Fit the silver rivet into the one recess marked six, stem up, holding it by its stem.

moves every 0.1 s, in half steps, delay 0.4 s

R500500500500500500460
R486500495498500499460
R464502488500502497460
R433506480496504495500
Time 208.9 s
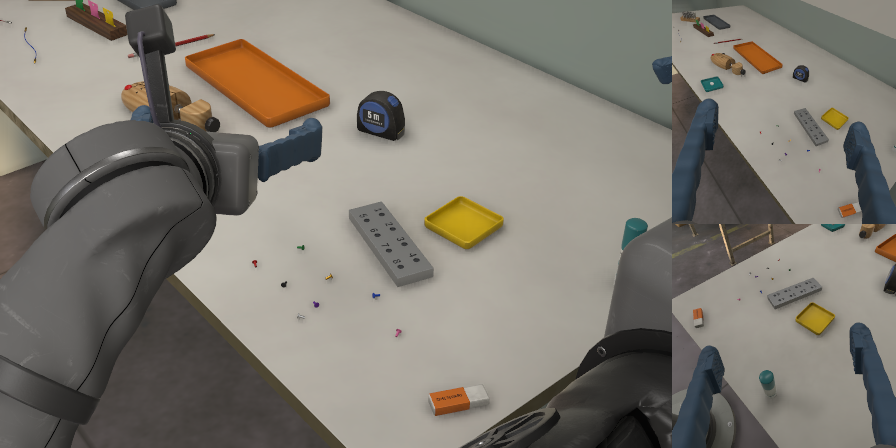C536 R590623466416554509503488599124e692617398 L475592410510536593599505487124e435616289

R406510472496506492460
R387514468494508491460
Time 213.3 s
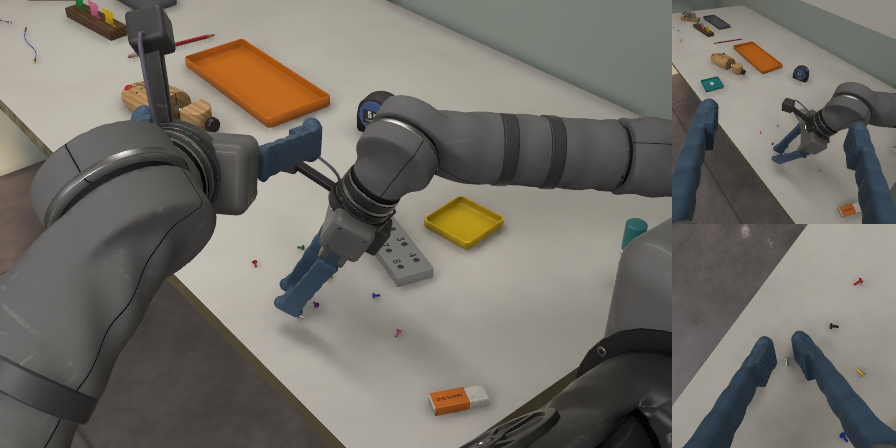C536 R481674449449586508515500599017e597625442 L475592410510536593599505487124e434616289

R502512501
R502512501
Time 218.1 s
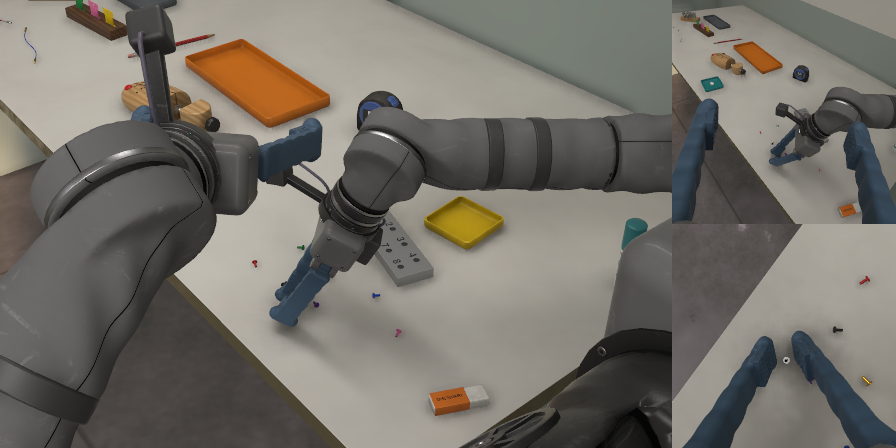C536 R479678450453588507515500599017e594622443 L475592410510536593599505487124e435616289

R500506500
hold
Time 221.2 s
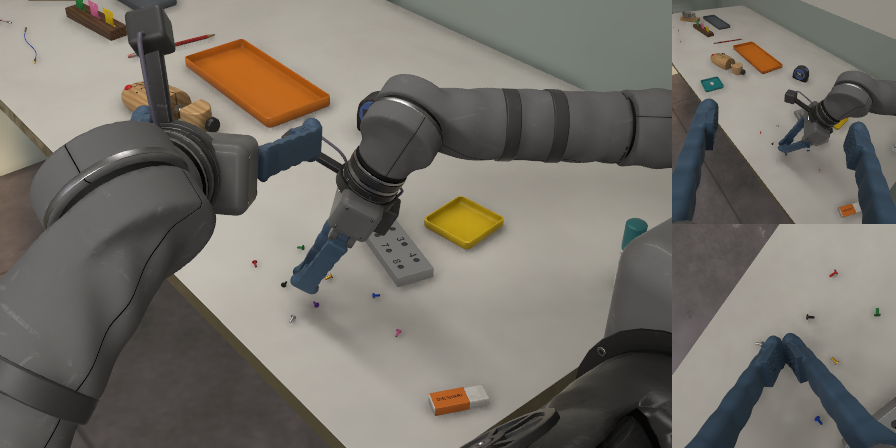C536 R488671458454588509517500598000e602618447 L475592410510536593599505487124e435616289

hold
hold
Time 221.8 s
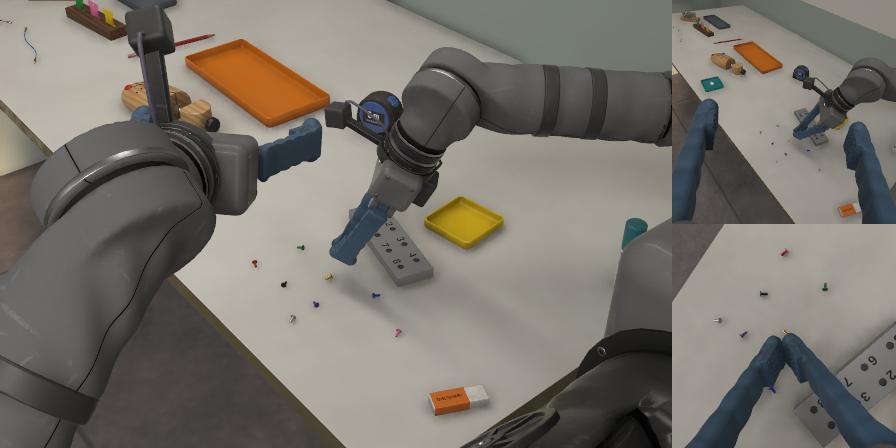C536 R497670465454588509519500598000e610616449 L475592410510536593599505487124e435616289

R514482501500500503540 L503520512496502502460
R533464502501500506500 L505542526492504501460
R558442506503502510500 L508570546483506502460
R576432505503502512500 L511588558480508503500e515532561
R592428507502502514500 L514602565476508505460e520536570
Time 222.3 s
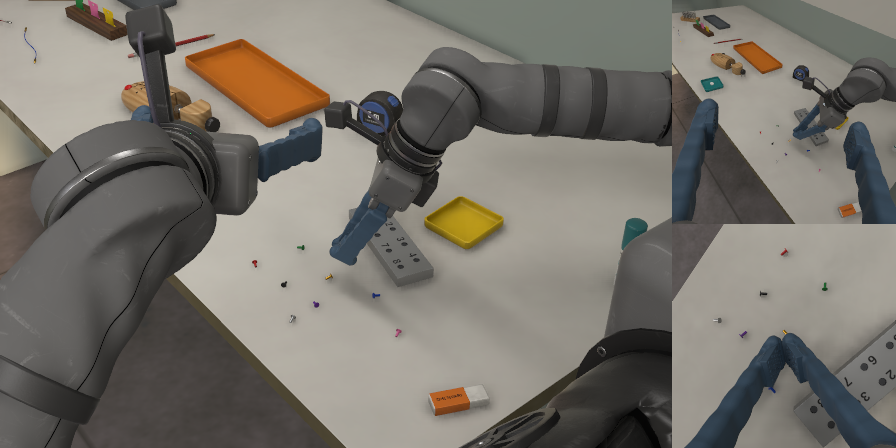C536 R497670465454588509519500598000e610616449 L475592410510536593599505487124e435616289

R601432508502502514500 L515606566476508505460e523536570
R606438509502502514500 L512608564476508505460e523530567
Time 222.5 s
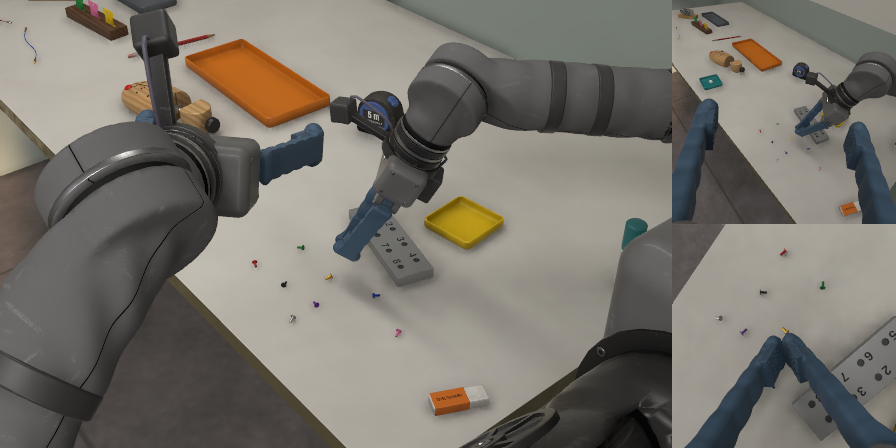C536 R500666466452587509519500598003e616615450 L475597413511539591599505486124e435618293

R608444509502502514500 L512608564476508505460e524526565
R612452507502502514500 L512610561476508505460e527526565
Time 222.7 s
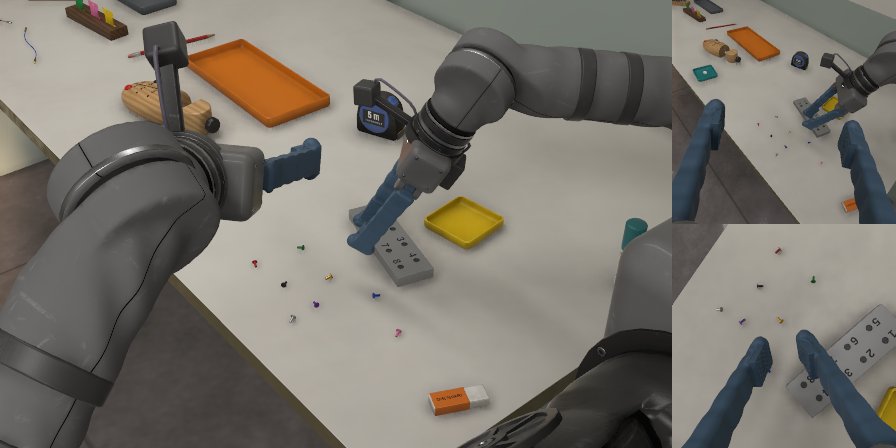C536 R507660466449585511520499598040e626613450 L476604418513545589598505483087e437621299

R611458508504500515500 L513612560476510505460e528524563
R601464508502500514500 L511612558476510505471e529522564
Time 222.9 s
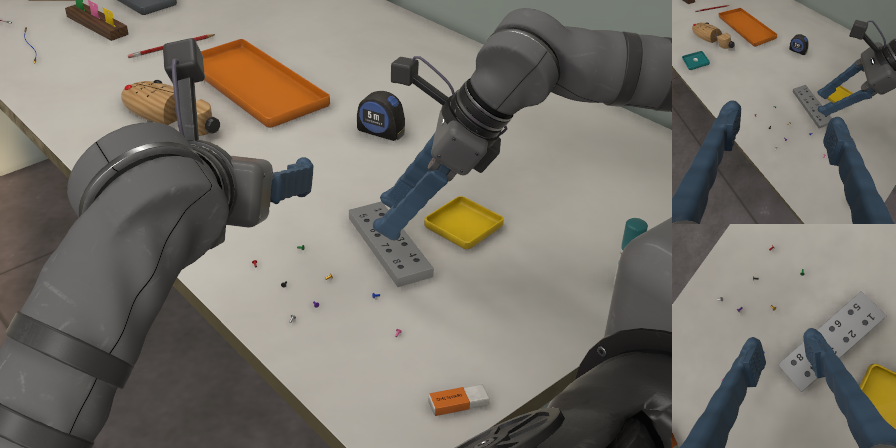C536 R516654467445583512521500598040e636611449 L478614424515551585598505480084e439624305

R584472508502500511500 L511612556475508506500e531518563
R561482505 L511614553475508506500e533518562
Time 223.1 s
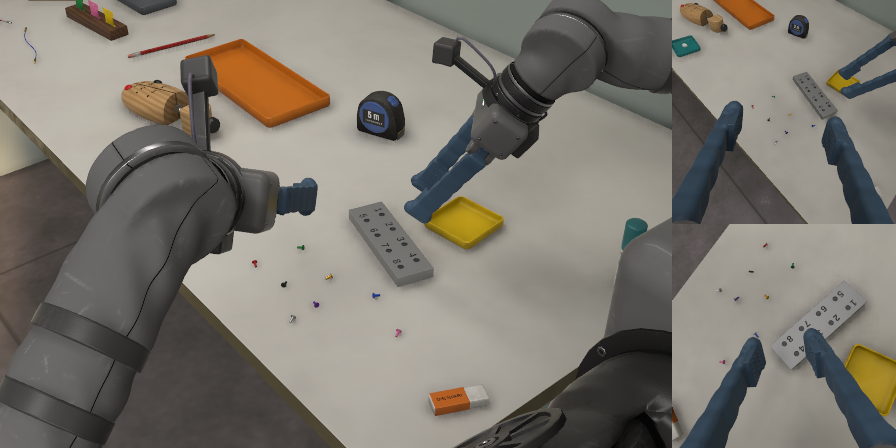C536 R525649468442580513522500598040e648608447 L478623429516557580597505477058e441626310

R543490502501500506500 L510616550476508505500
R524494501 L510616547476508505500
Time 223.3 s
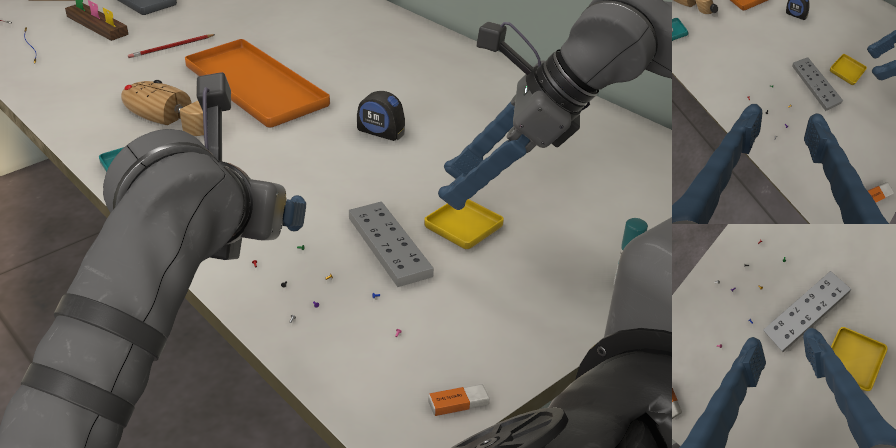C536 R533647468439578514522500597040e654606445 L479630433518561577597504474044e442628313

L508614543476508505500
L506602535479508504500
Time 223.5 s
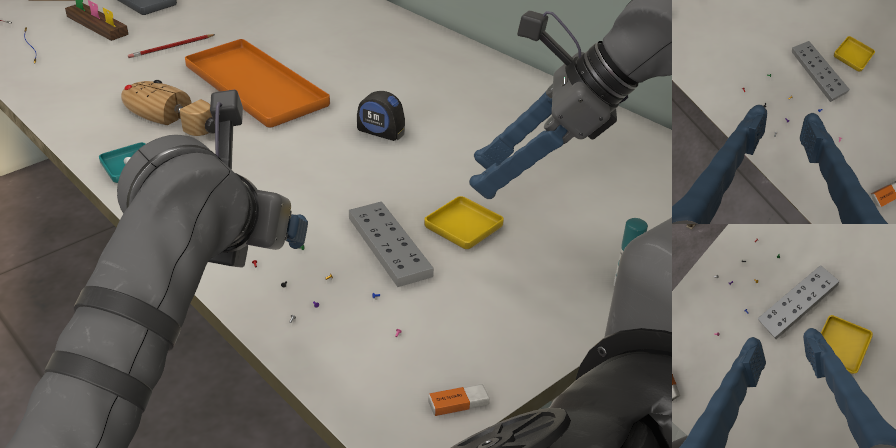C536 R541644469436576515522500597040e663602441 L480640438519567572596504471023e445629318

L505586526483506502500
L504562518488504503500
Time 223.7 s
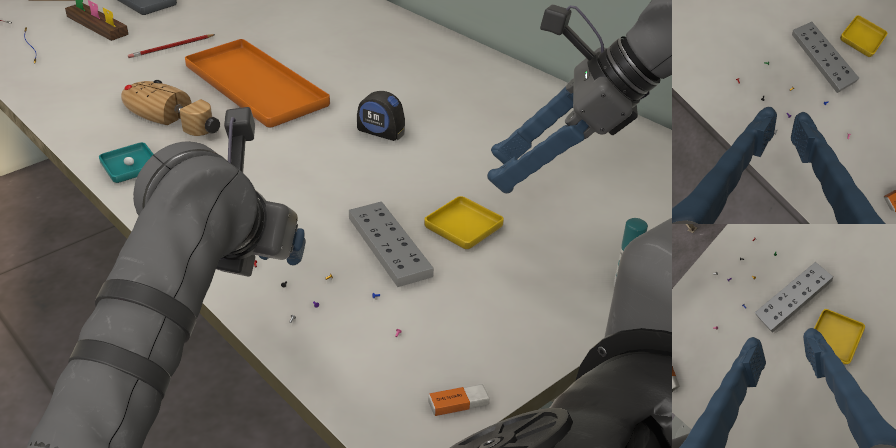C536 R545643469435575515522500597040e668600439 L481650443520572566595503468017e448631324

L502544511
L501524506496502502500
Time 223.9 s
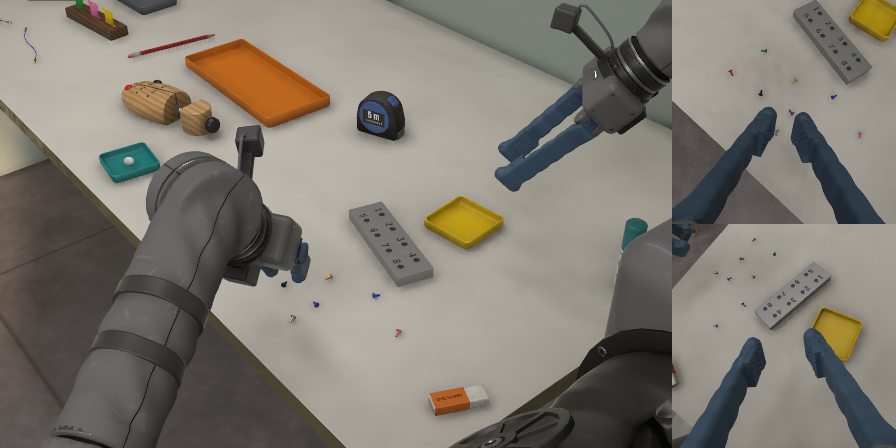C536 R546642469435574515522500597040e669599438 L482660447521577560594502466017e451632329

hold
hold
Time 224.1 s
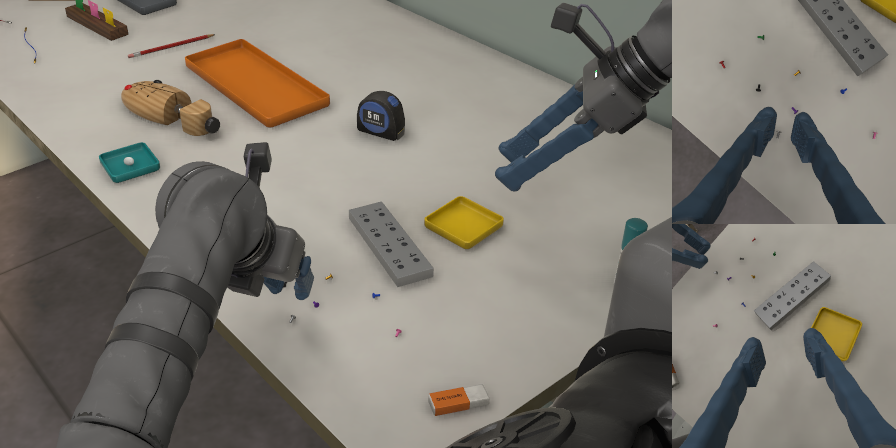C536 R546643469435574515522500597040e670599438 L483670450522581554593500463017e454632334

hold
L500500500500498500483
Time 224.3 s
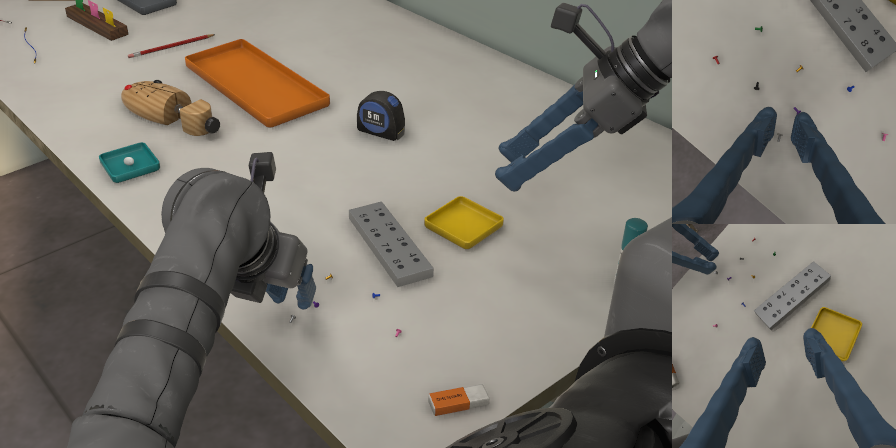C536 R546643469435574515522500597040e669599438 L483673451521583552593500462017e455633335

L500504500
L500506500
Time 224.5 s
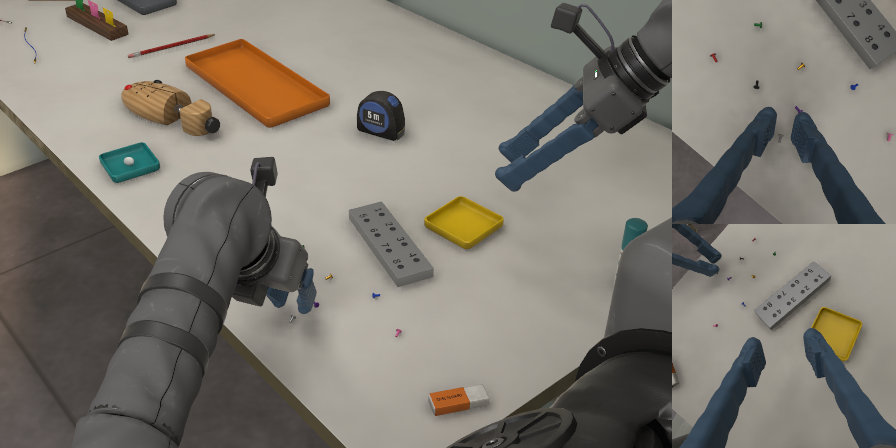C536 R546643469435574515522500597040e669599438 L483674451521583552592500462017e455633336

L500508500
L500510500
L500510500e508510499
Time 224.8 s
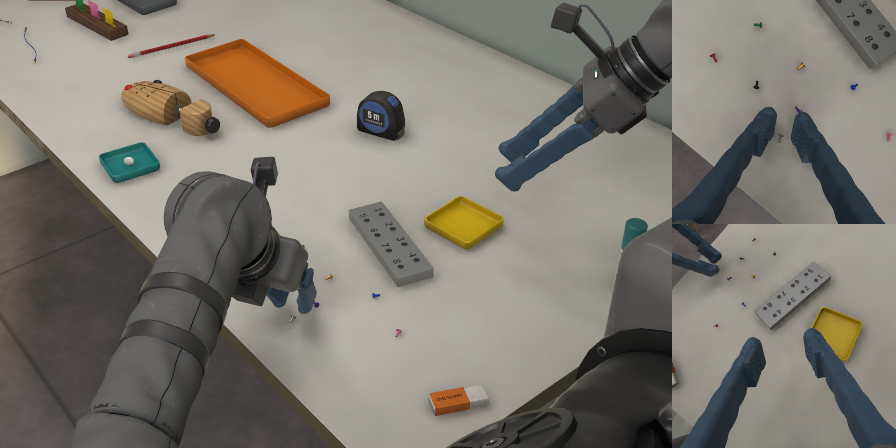C536 R546643469435574515522500597040e669599438 L483674451521583552593500462017e455633336

L500510500
L499508502
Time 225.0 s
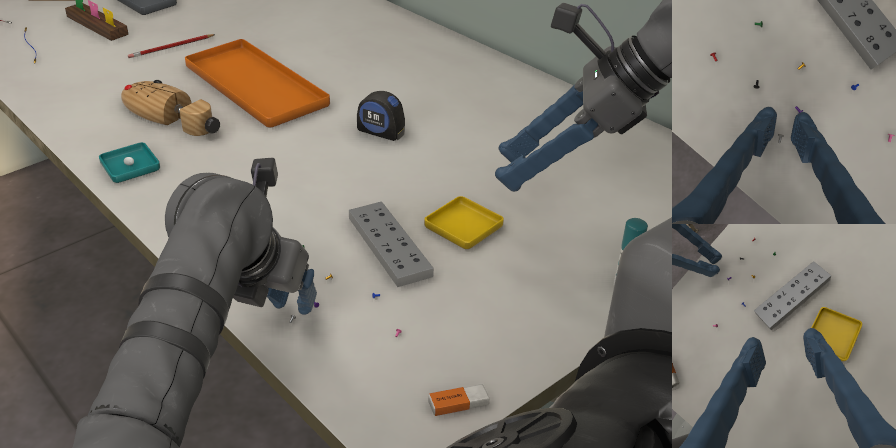C536 R546643469435574515522500597040e669599438 L483675451521583552593500463011e455633336

L500506500
L500506500
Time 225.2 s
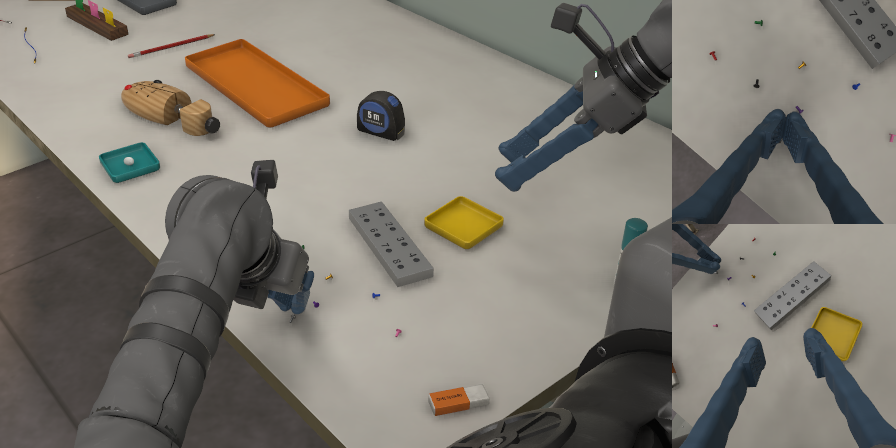C536 R546643469435574515522500597040e669599438 L483675451521583552593500463000e455633335

L500506500
L500506500
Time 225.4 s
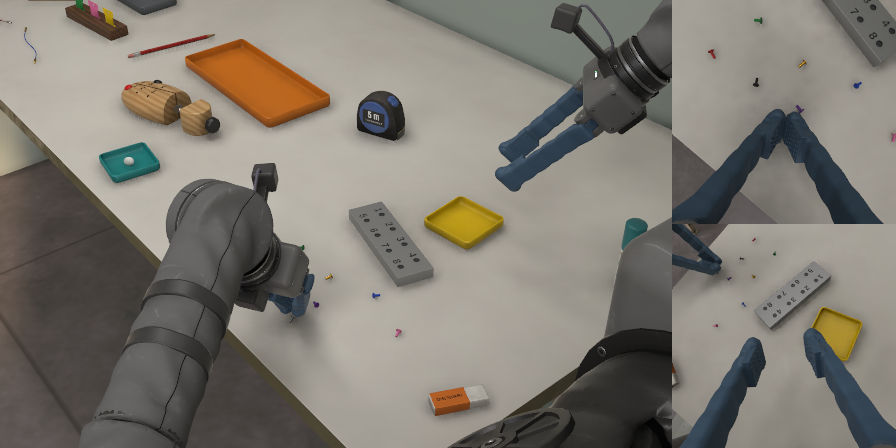C536 R546643469435574515522500597040e669599438 L483676451521583552593500463000e456634335

L500506500
L500506500
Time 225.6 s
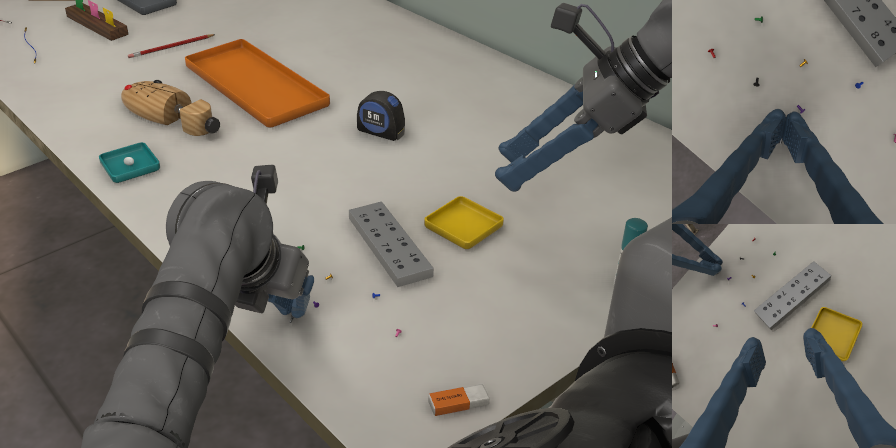C536 R546643469435574515522500597040e669599438 L483677451521583552593500463000e457634335

L500506500
L500508500
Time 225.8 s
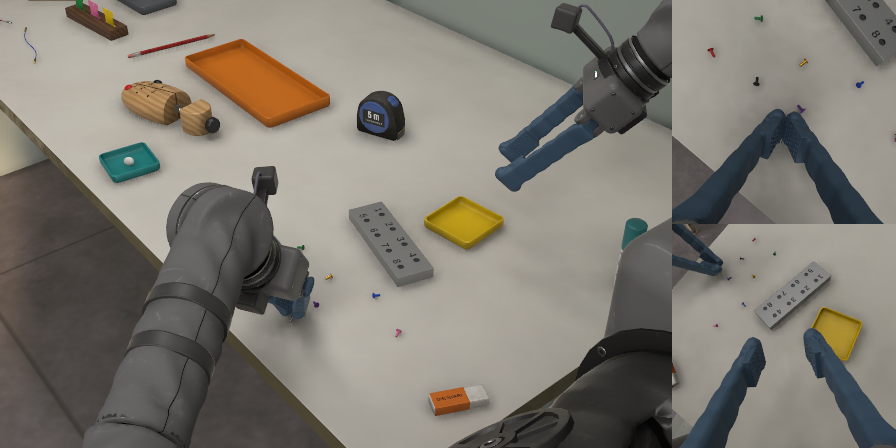C536 R546643469435574515522500597040e669599438 L483677451521583552593500463000e457635335

L500500500
hold
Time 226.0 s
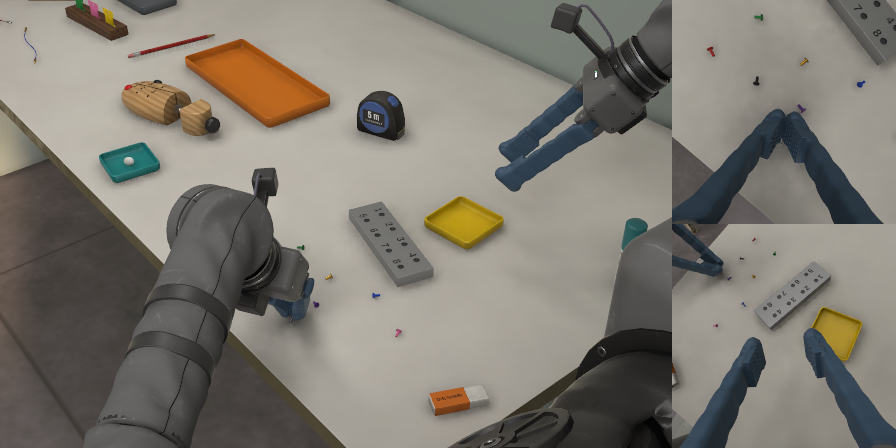C536 R546643469435574515522500597040e669599438 L483678451521583552593500463000e457635335

hold
hold
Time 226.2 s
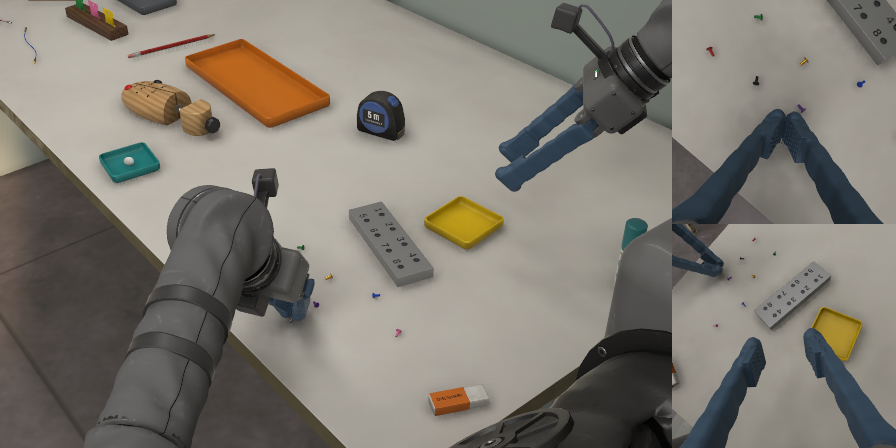C536 R546643469435574515522500597040e669599438 L483678451521583552593500463000e457635335

hold
hold
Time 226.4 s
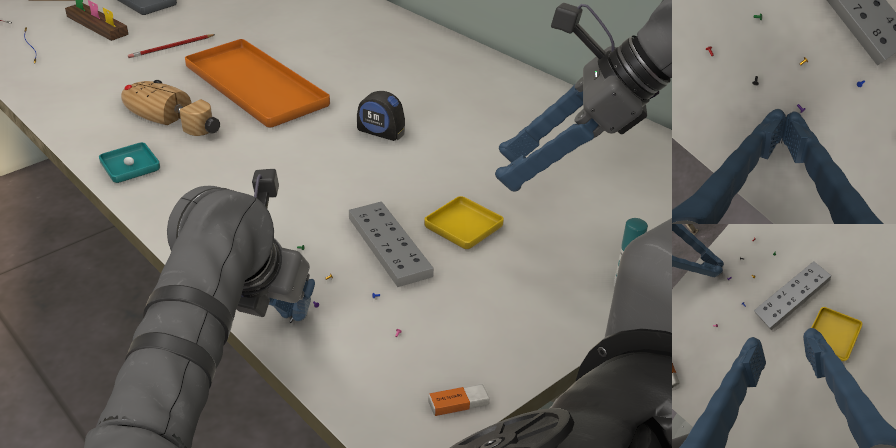C536 R546643469435574515522500597040e669599438 L483678451521583552593500463000e457635335

L500502500
hold
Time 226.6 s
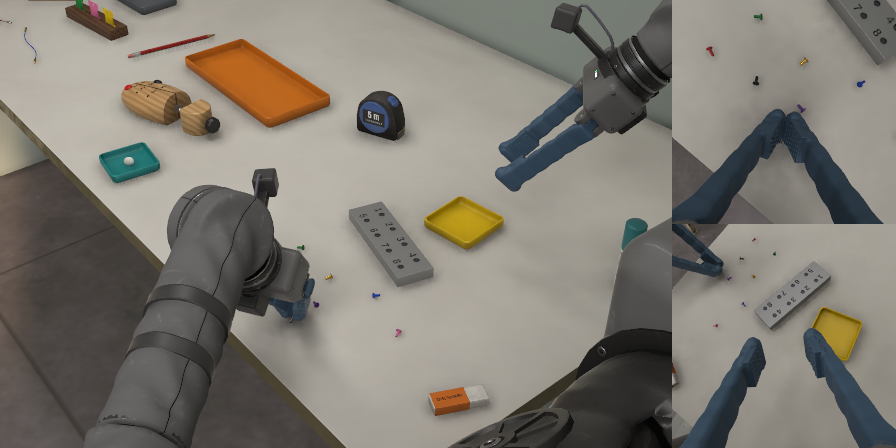C536 R546643469435574515522500597040e669599438 L483678451521583552593500463000e457635335

L500504503
L501504506
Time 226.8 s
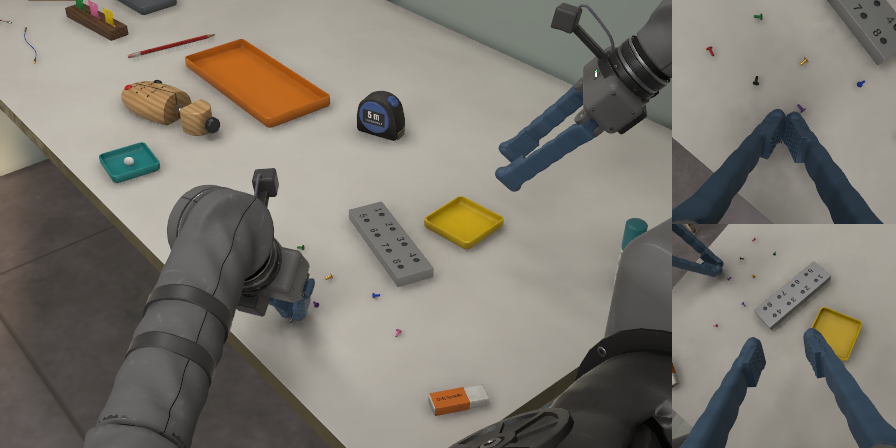C536 R546643469435574515522500597040e669599438 L483678451521583552593500463000e457635335

L502504507
L502504507
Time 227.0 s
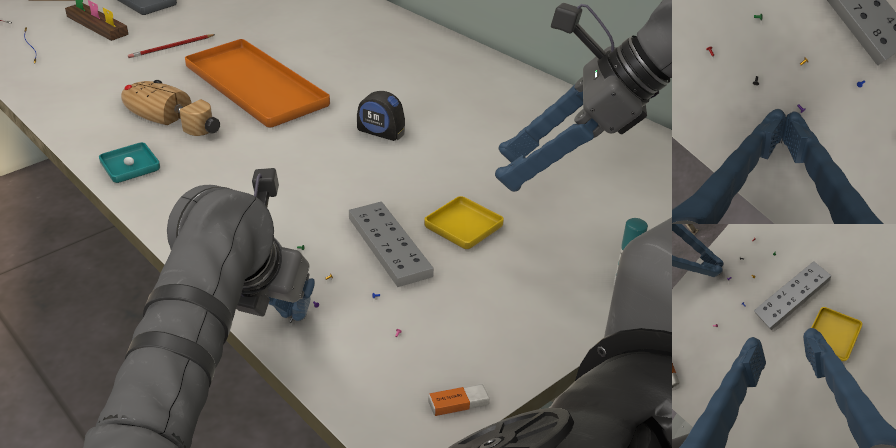C536 R546643469435574515522500597040e669599438 L483678451521583552593500463000e457635335

L502506507
L502506507
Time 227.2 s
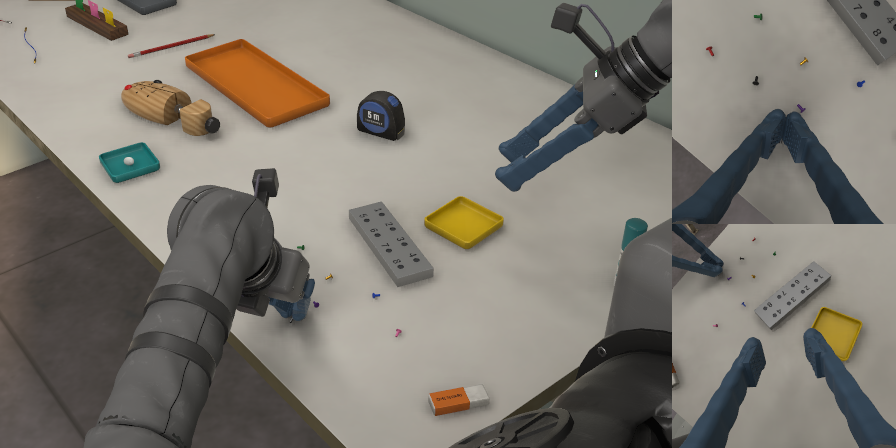C536 R546643469435574515522500597040e669599438 L483678451521583552593500463000e457635336

hold
L502504504500500500511
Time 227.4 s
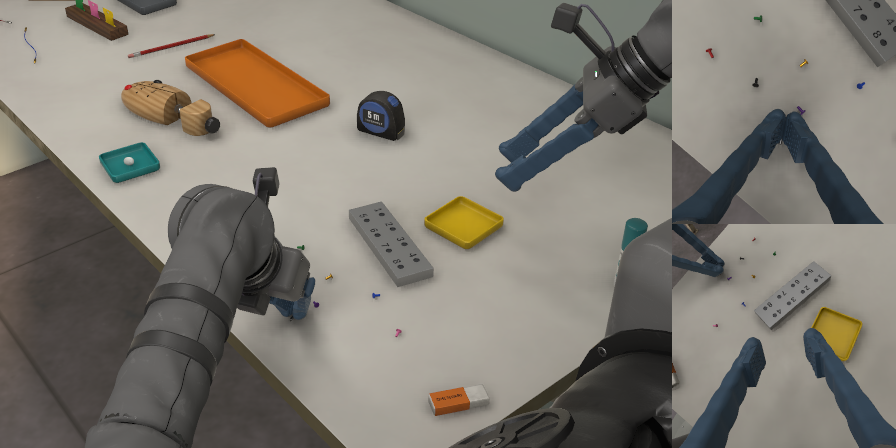C536 R546643469435574515522500597040e669599438 L483678452521583552593500463000e457635336

L502502504
hold
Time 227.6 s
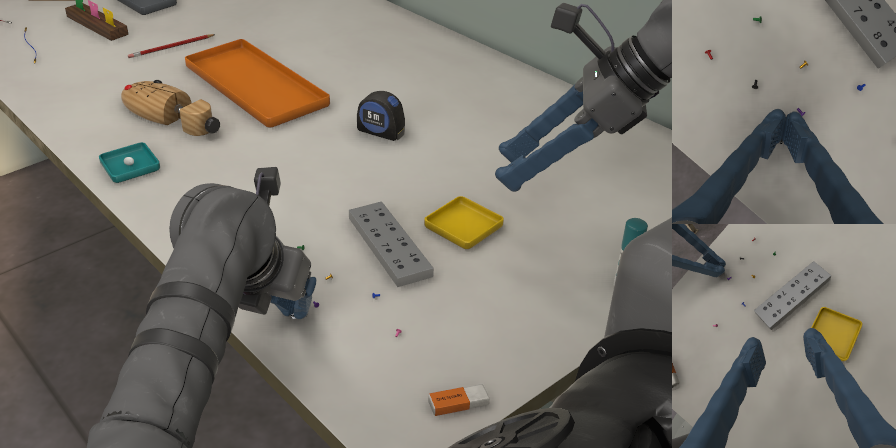C536 R546643469435574515522500597040e669599438 L483678452521583552593500462000e458635337

hold
hold
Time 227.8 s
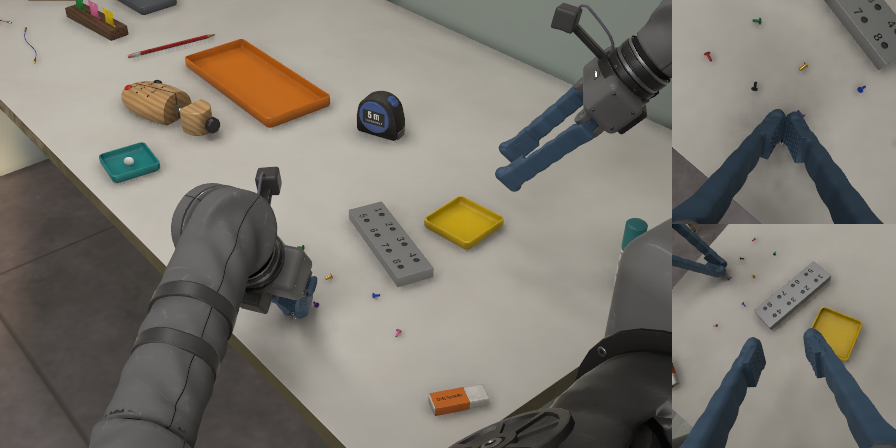C536 R546643469435574515522500597040e669599438 L484678453521583552593500463000e458635337

hold
hold
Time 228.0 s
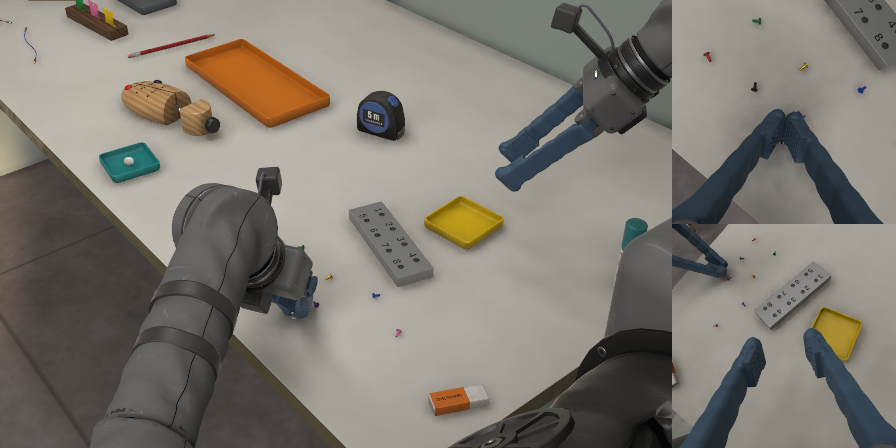C536 R546643469435574515522500597040e669599438 L484679453521583552593500462000e458635337

L499498502
L499496502
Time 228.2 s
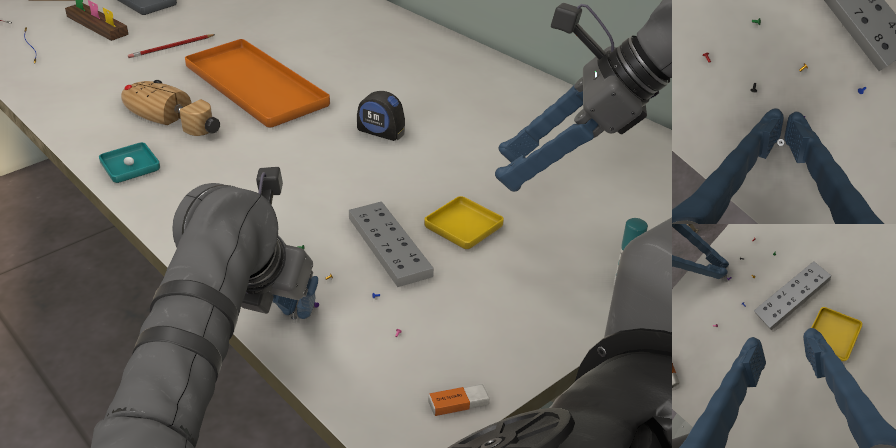C536 R546643469435574515522500597040e669599438 L484678453521583552593500462013e458635337

hold
L500496500
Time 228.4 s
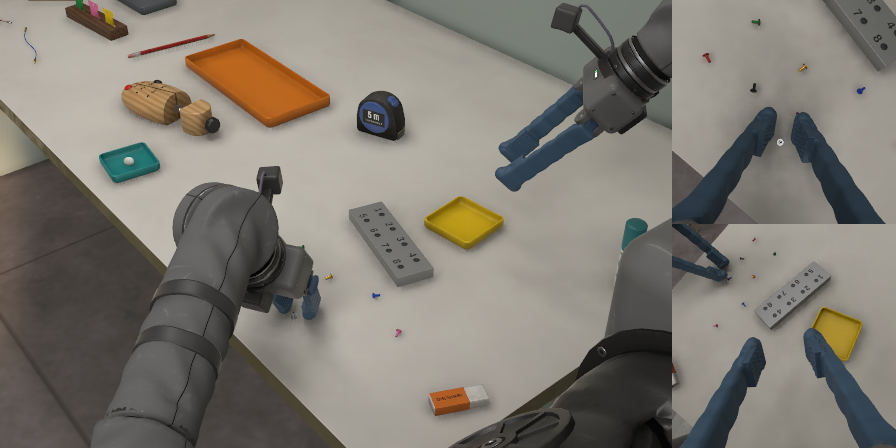C536 R546643469435574515522500597040e669599438 L484678453521583552593500462017e458635337

hold
hold
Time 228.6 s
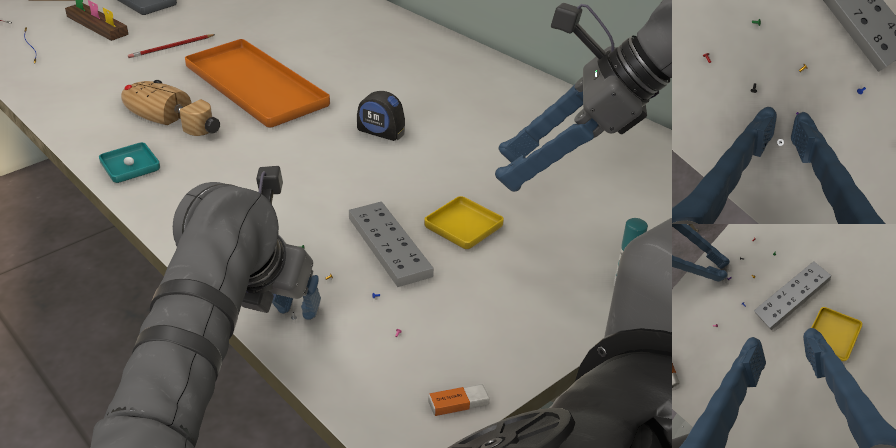C536 R546643469435574515522500597040e669599438 L484678453521583552593500463017e458635337

hold
L500500497
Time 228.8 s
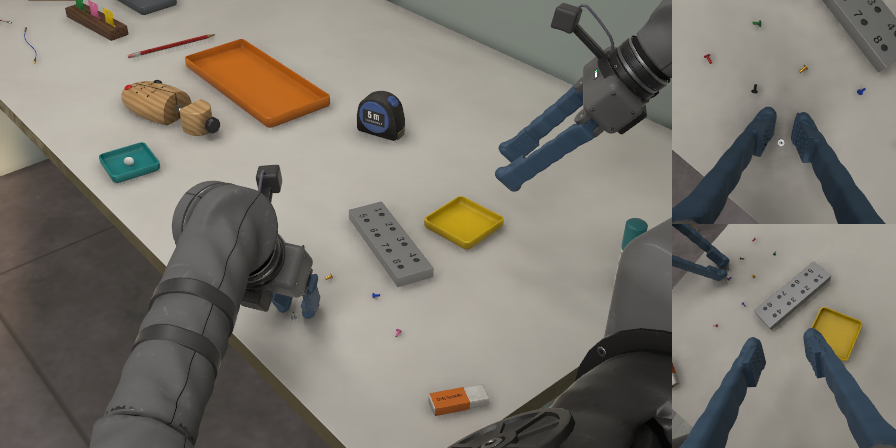C536 R546643469435574515522500597040e669599438 L484678453521583552593500462017e458634337

L499500494
L496500492
L496502492
L496502492
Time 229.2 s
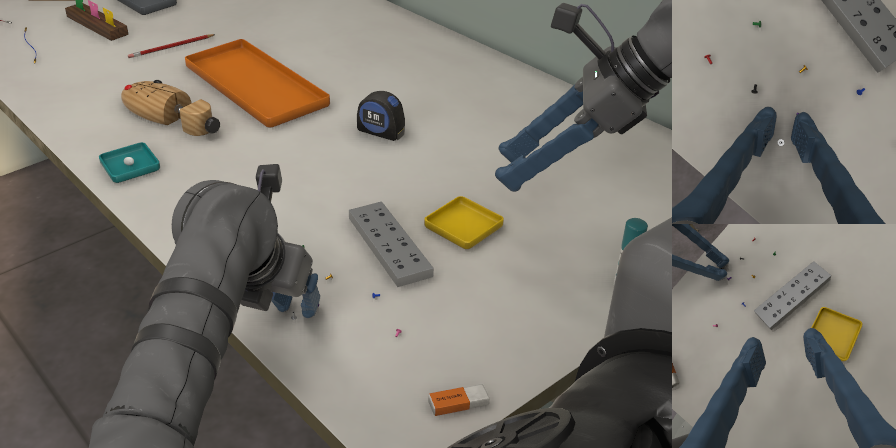C536 R546643469435574515522500597040e669599438 L484678453521583552593500462017e458634337

hold
L500504497
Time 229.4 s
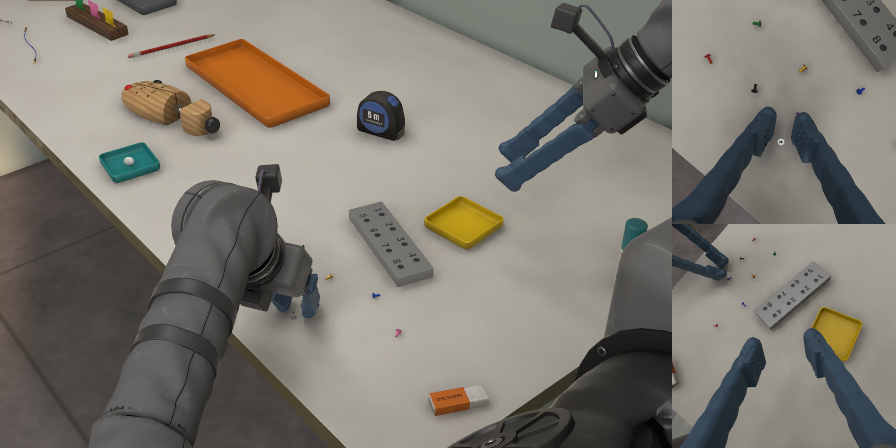C536 R546643469435574515522500597040e669599438 L484678453521583552593500462017e458634337

hold
L500506500
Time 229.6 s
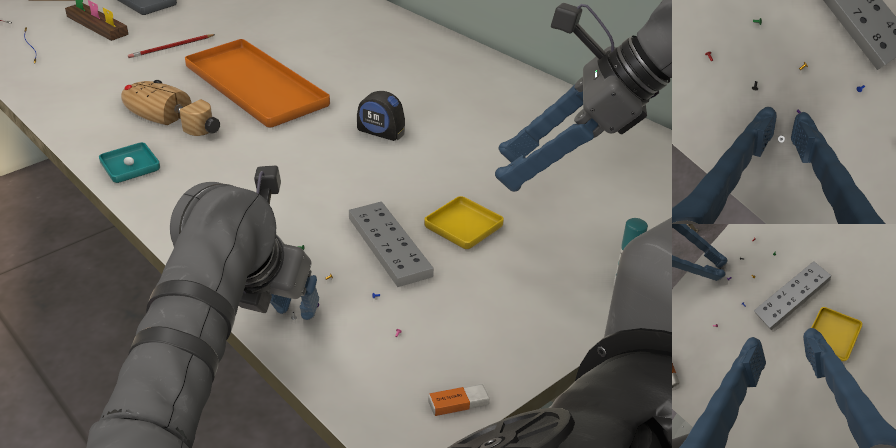C536 R546643469435574515522500597040e669599438 L483678452521583552593500463017e457634336

hold
L500506500
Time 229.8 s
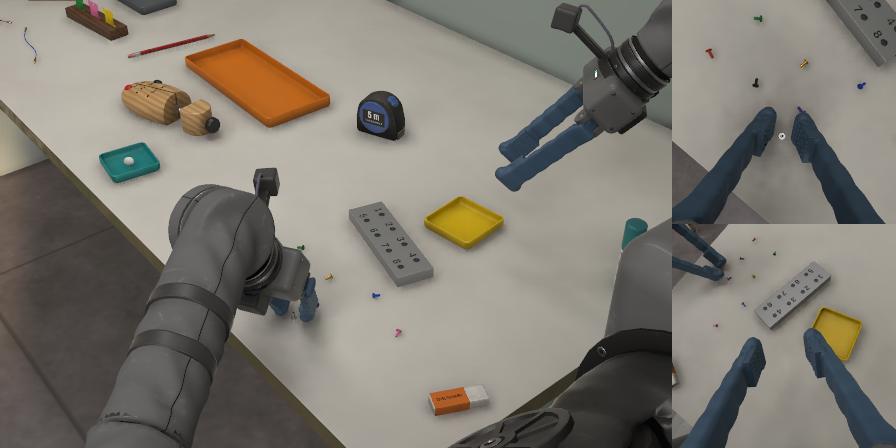C536 R546643469435574515522500597040e670599438 L483678451521583552593500463017e457635336

L500500500
hold
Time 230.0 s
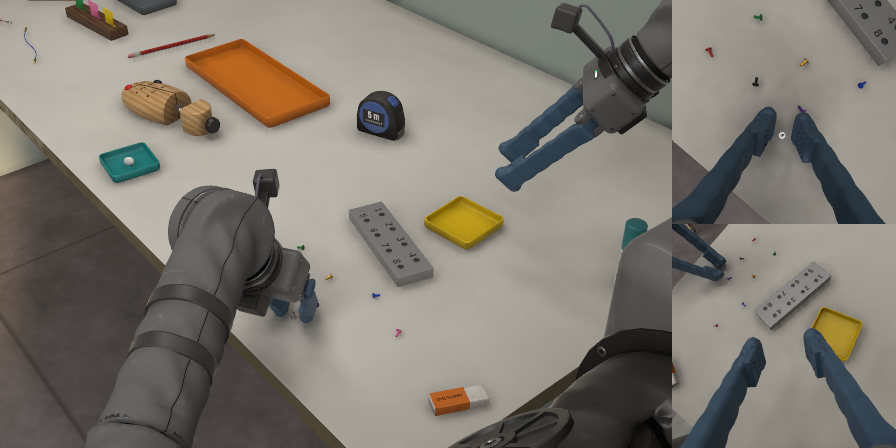C536 R546643469435574515522500597040e670599438 L483678451521583552593500463017e457635336

hold
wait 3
L500500500500500500491
